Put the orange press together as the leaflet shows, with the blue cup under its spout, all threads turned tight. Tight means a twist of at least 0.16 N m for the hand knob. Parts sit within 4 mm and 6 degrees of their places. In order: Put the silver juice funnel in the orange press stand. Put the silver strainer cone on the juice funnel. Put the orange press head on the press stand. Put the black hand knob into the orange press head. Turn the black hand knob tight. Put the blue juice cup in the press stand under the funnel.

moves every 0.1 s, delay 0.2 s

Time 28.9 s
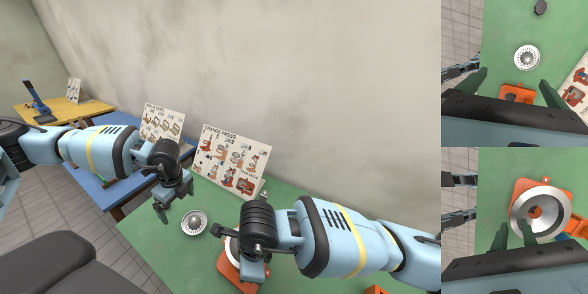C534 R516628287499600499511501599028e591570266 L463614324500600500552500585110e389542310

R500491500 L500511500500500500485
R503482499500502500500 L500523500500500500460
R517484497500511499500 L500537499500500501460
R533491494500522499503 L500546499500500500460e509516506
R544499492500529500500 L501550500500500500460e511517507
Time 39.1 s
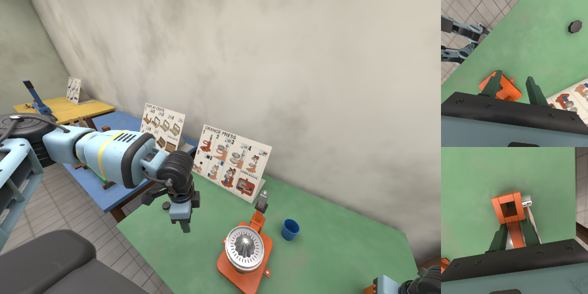C534 R610655268500600500574500433031e634571201 L468619316500600499481501598052e394544313

L470520529500464501500
L471521531500464501500
L472520533500464500500
R500500500 L473520533500463500500e493505495
L474520534500463500500
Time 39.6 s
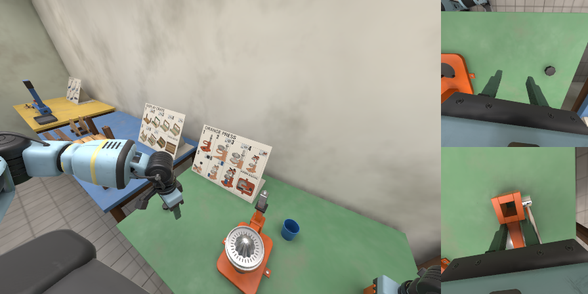C534 R610655268500600500574500433031e634571201 L452630333500600499422500563052e384550306

L474520534501464500500
L473520534501464501500
L474522532500465501500
L479527527500471500500
L484531521500478500500
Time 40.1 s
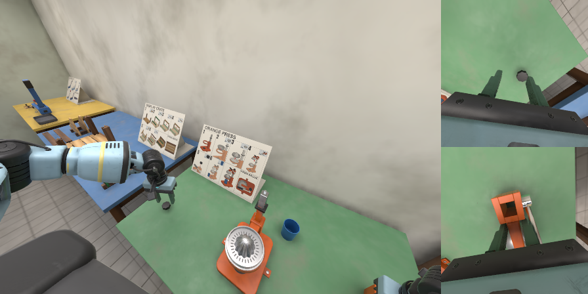C534 R610654267500600500574500433031e634571201 L437641351500600499400500498052e384553306

L491528512501487500500e510508507
L497521504
L500511500
L500504499500500500500
hold
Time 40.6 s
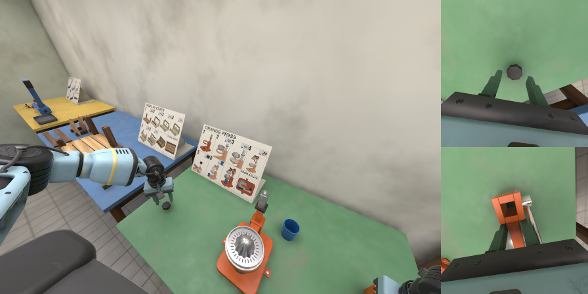C534 R609654267500600500574500433031e634571201 L432654357500600500403500476052e388558309

hold
R500500500500500500469
hold
hold
hold
hold
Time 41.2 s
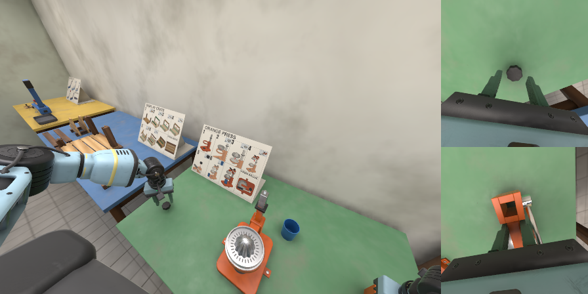C534 R609654268500600500574500433024e634571201 L432654356500600500403500476052e388558309

hold
R500490500
R498478501
R489466506
R478460510500499500500
R468460514
R464462516500498500500e497494527
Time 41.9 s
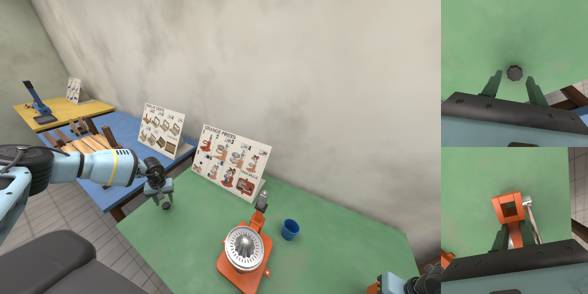C534 R607647268500600500574500433024e634569200 L432654357500600500403500476052e387558309

R461464517e495494532 L500500500
R461464517500498500500e493495535
R461464517e492495537
R461464517500498500500e489493539
R461463517e487491539
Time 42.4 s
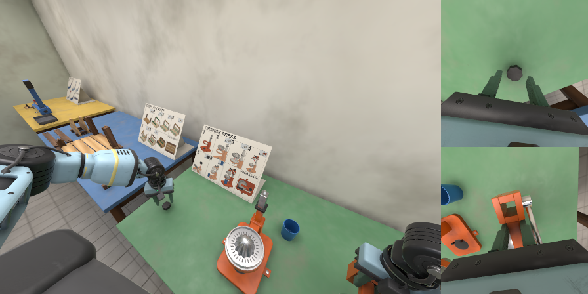C534 R586625278501600500576500435024e632566219 L432654357500600500403500476052e388558309

R461463516500498501500e484489539
R461465516e481488540
R461464517500498500500e478485540
R461465516e475483539
R461464516500498500500e474480537
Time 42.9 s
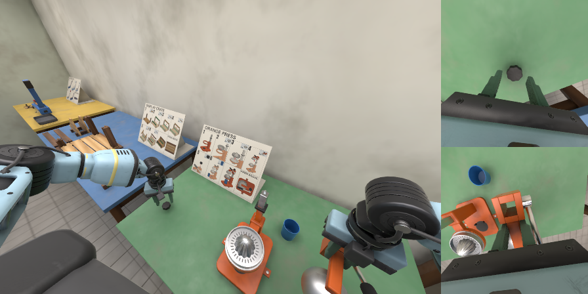C534 R565606287500600500578500438024e622560240 L432654357500600500403500476052e388558309

R462465516e473470533
R462464516500498500500e471467530
R461464517500498500500e468465527
R460469517500498500500e465466525
R458475518e463473523
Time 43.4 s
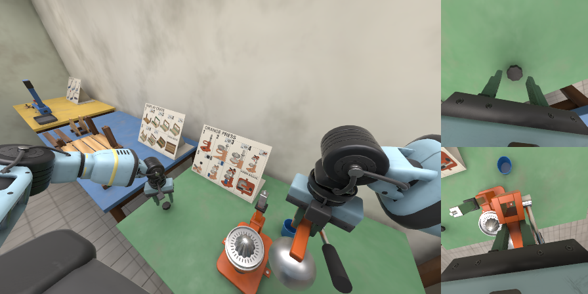C534 R546589295500600500580500440024e610548256 L432654357500600500403500476052e388558309

R459484517500498500500e463486521
R467491514e469493516
R478496509e479496510
R490499504e490500505
Re498500501
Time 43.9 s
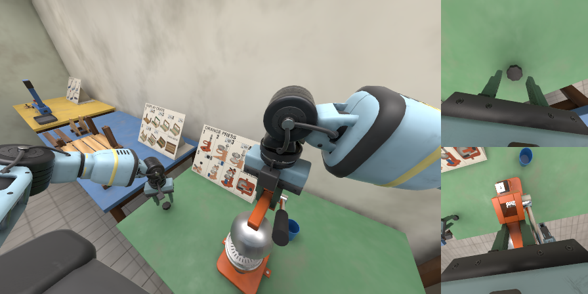C534 R525578304501600500582499443024e590537268 L433654357500600500403500476052e388558309

R500498500
hold
hold
hold
hold
R505498507
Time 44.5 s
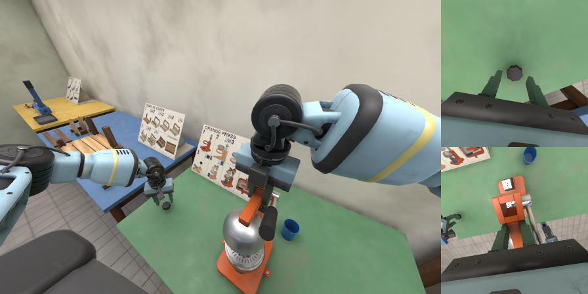C534 R522578305501600500582500443024e587536269 L432654357500600500403500476052e388558309

R510499515
R512502519
R511505518
R507508511
R502510503
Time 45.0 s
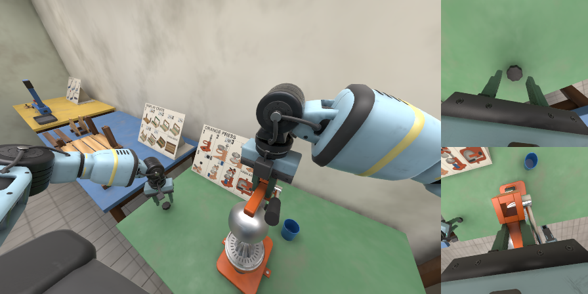C534 R526579313500600500582500443024e588538269 L432654357500600500403500476052e388558309

R500509499
R500507499
hold
hold
hold
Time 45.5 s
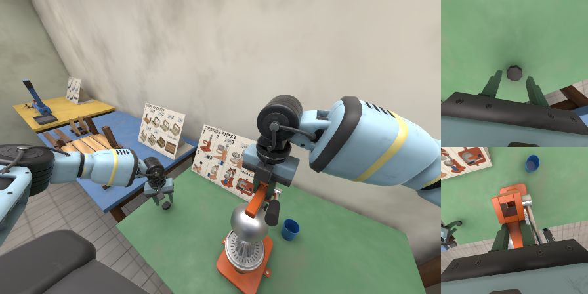C534 R527584314501600500582500443024e588540269 L432654357500600500403500476052e388558309

hold
R500506500
R500514500
R499520499
R499521499
R499518499
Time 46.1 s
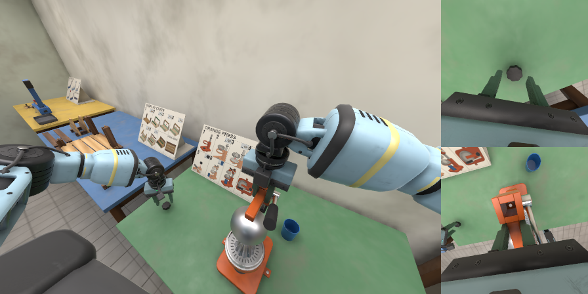C534 R527590314501600500582499442024e589543269 L432654357500600500403500476052e388558309

R500512500
R500507500
R500506500500500500510
R500503500500500500507
hold
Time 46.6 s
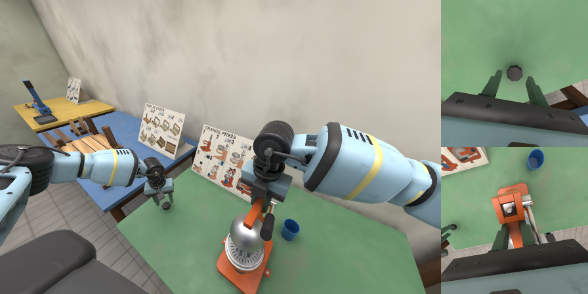C534 R527598314500600500582500443032e589547269 L432654357500600500403500476052e388558309

hold
hold
hold
R500491500 L499505501
R501480500500498500500 L498512503500501500500
R508472499500492500500 L499516503
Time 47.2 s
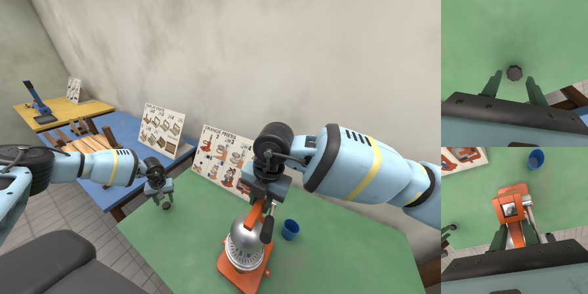C534 R527596314501600500582500443031e589547270 L432655357500600500403500476052e388558309

R517470498500484500500 L500517501
R528478497500475500500 L500515500
R536490496500467500526 L500512500
R539499496501464500500 L500506500
R538504496504464500540 L500502500
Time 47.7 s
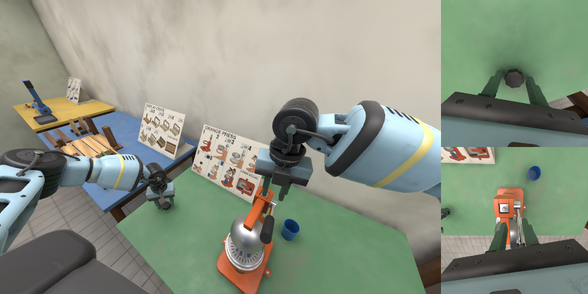C534 R536585313500600501595500470031e594542266 L432663357500600500403500477052e391562311

R535515497509465502536
R532527499513467505500
R528537501517471508500
R523541501521475511500e538534452
R521542501522477512500
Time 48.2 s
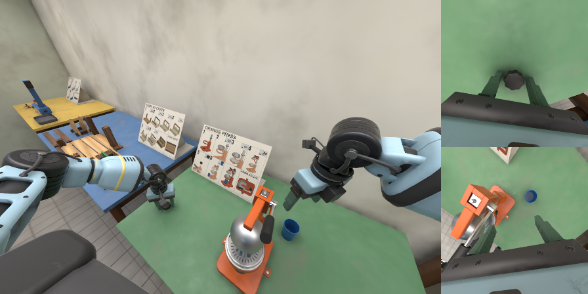C534 R555593311491598515594503534083e613549253 L432664357500600500403500477052e391563311

R521542500522479512500
R520542500521483514500
R520541500520487515500
R521540501519493515500
R521538501517498516500
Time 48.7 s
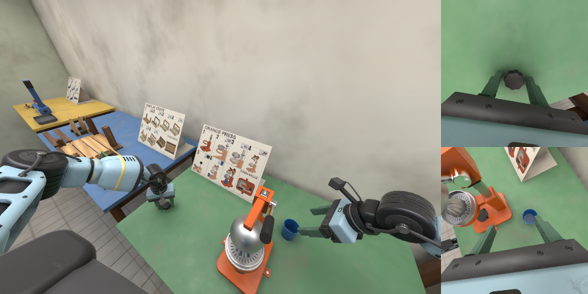C534 R567616311458580542573502568083e629568225 L432663357500600500403500477052e391563311

R519535500515500515500
R518531500513500513500
R517530501513500512500
R512533505513501512500
R506535508511501511500
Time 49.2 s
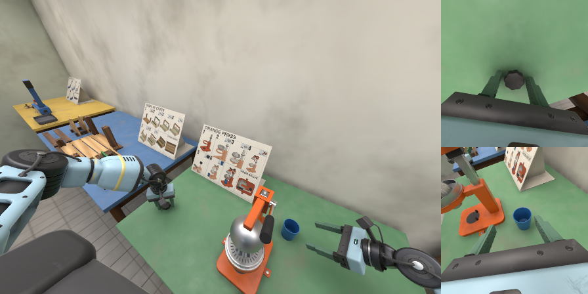C534 R578637311437549561570500572083e627589206 L432663357500600500403500477052e391563311

R498527509507500507500
R493517509
R494508506501500500500
hold
hold
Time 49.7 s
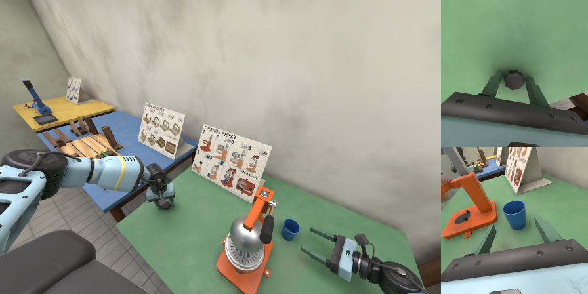C534 R578649315433534566570500571083e616604207 L432663357500600500403500477052e391563311

hold
L500500500500500500460
L500500500500500500460
L500500500500500500460
L500500500500500500490
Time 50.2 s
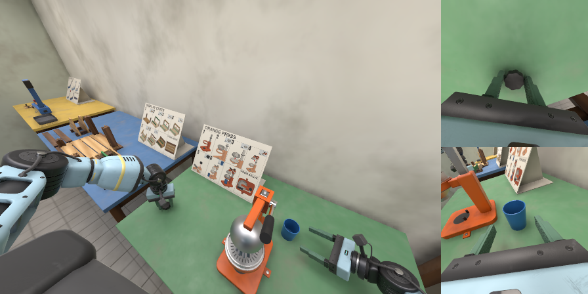C534 R578649315433534566570500571083e616604207 L432663357500600500403500477035e391563311

L500500500500500500490
L500500500500500500490
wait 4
L500490500
L503478499
L514469496500497500500
L526465491500493500500
L534464488500491500500e504483504
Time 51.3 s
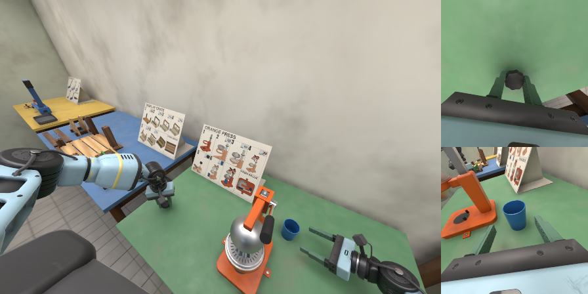C534 R578649315433534566570500571083e616604207 L432659357500600500403500477035e389561310

L538465486499490500500
L540465486499490500500
L540466486499490500500
L540465486499490500500
L540465486499490500500
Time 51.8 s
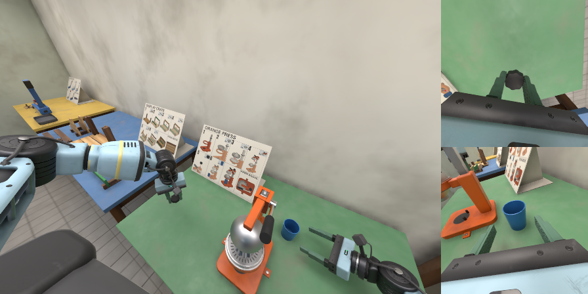C534 R578650316433534566570500571083e616604207 L450640351500600500408500461035e392553312

L540465486500490500500e523483511
L540466486500490500500e523481510
L539466486499490500500
L539466485499490500500
L540465486500490500500
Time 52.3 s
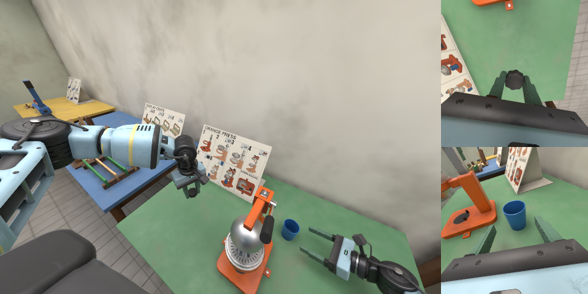C534 R578650316433534566570500571083e616604207 L472621343500600500417500444035e403545318

L540465486500490500500
L540465486500490500500
L539466486499490500500e534479503
L539466486499490500500
L540466485500490500500
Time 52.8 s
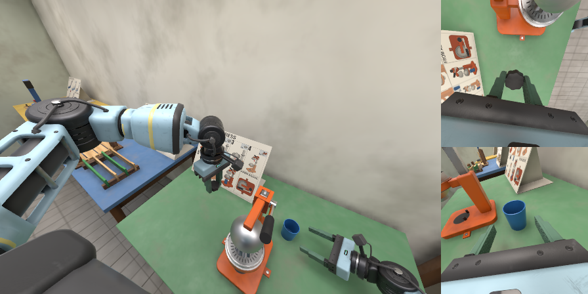C534 R578650316433534566570500571083e616604207 L496599335500600500431500428035e423533322

L543470485500490499500
L545476484500489499500
L546486483500488500500
L544494484500489500500
L535499487500491500500
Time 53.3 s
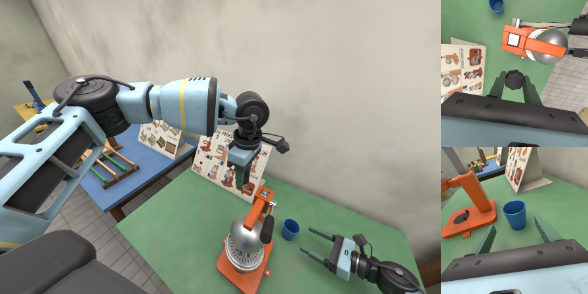C534 R578649315433534566570500571083e616604207 L517584327500600500445500416035e441526321

L523500492500494500500
L511500496
hold
L500500500500500499500
hold
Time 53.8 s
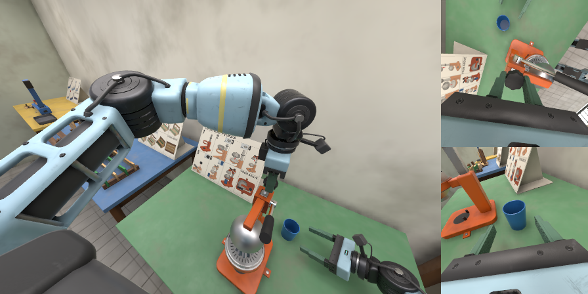C534 R578649315433534566570500571083e616604207 L533582321499600500458500409035e457525318

hold
hold
hold
L496505502
L492511503
L494513503
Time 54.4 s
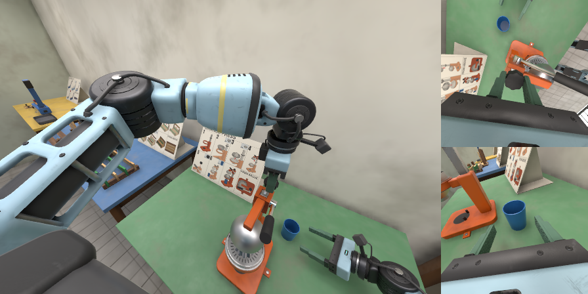C534 R578649315433534566570500571083e616604207 L533583321500600500458500409035e456525318

L498512501
L500510500
L500508500
L500506500
L500505500
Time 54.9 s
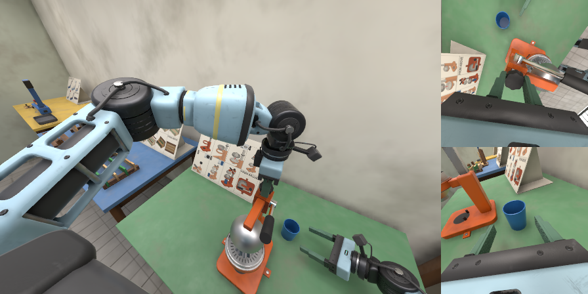C534 R578649315433534566570500571083e616604207 L531589322500600500458500409035e454528319

L500503500
hold
hold
L499500500500522500500e500500500
L499500500500545500500
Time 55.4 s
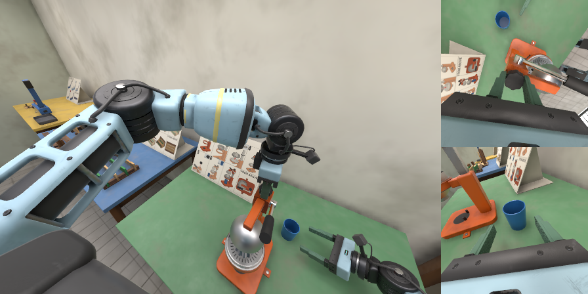C534 R578649315433534566570500571083e616604207 L531591322500600500458500409035e455529320

L499500500500553500500
L499500500500553499500
L499500501501553499500
L500500501501553499500
L500500501500553499500
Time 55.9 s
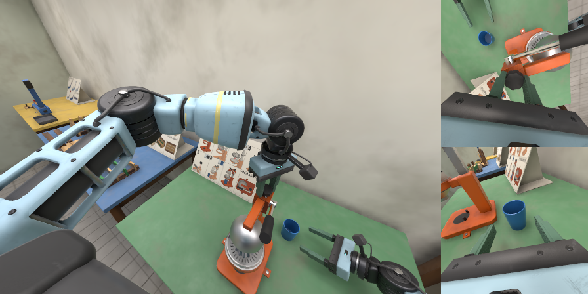C534 R578650316433534566570500571083e616604207 L531591322499600500402499481035e454532321

L500500501500553498500
L500500501501553498500e497502501
L500500501500554498500
L500500501500554498500
L500500501500553498500
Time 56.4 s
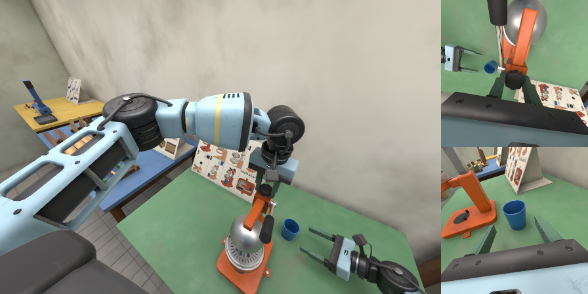C534 R578650316433534566570500571083e616604208 L531591322498600500432499573035e455535321

L500499500500553498500
L500499500500553498500
L500499500499553498500
L500499500499553498500
L500499500499554498500
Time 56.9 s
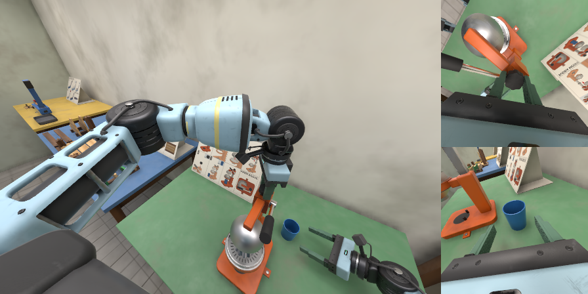C534 R578650316433534566570500571083e616604207 L531591322499600501515499599035e455538322

L500499500499554498500e498502501
L500499500500553499500
L500499500500553499500
L500499500500553499500
L500499500500553498500
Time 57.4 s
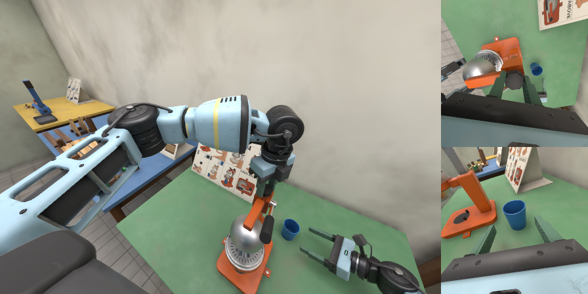C534 R578650315433534566570500571083e616604207 L531591322499600500596501530035e455540322

L500499500500554498500
L500499500500554498500
L499499500500553499500
L499499500500553499500
L499499500500553498500e498501501
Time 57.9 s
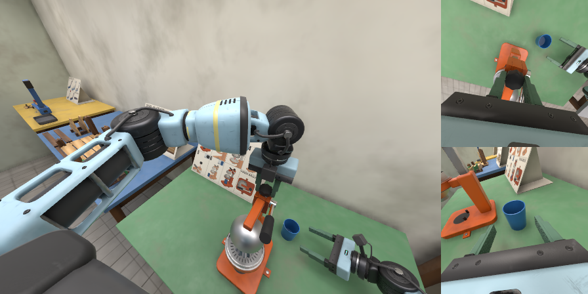C534 R578650316433534566570500571083e616604207 L531591322499600501576501435035e455543322

L499499500500550499500
L499499500500533499500
L499499500499514499512
hold
hold
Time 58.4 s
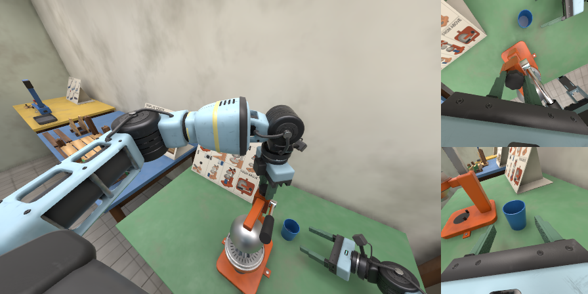C534 R578649315433534566570500571083e616604207 L531591322499600500515500401039e455543322

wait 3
L500500500
hold
hold
L500500500500477500500
L500500500500454501500
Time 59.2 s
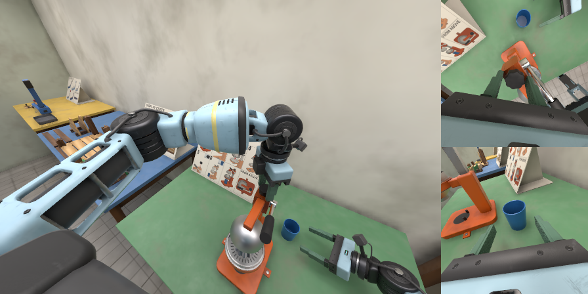C534 R578649315433534566570500571083e616604207 L531591322500600500515500401047e454544323

L500500500500446501500
L500500500500445500500e500493499
L500500500499445500500
L500499500499445500500
L500501500499445501500
